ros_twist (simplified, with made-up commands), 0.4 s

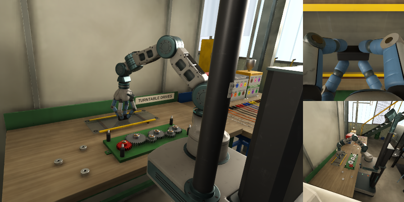R 596 55 45, 0 0 -100, 70 71 0, 36, tips 0 -29 155, 26 0 155, 0 27 154, -26 0 155. Base. Camera -290 505 443, 77 -56 -30, -57 -82 6

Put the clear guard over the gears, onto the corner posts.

twist: {linear: {x: 0.001, y: 0.001, z: -0.021}, angular: {x: 0.00, y: 0.00, z: 0.00}}
gripper: {position: 0.048}
thumb: {thumb_x: 0.000, thumb_y: -0.013, thumb_z: 0.005}
index: {index_x: 0.031, index_y: 0.000, index_z: 0.013}
middle: {middle_x: 0.000, middle_y: 0.027, middle_z: 0.012}
ring: {ring_x: -0.032, ring_y: 0.000, ring_z: 0.012}
cmd_vel: {linear: {x: 0.000, y: 0.000}, angular: {z: 0.000}}
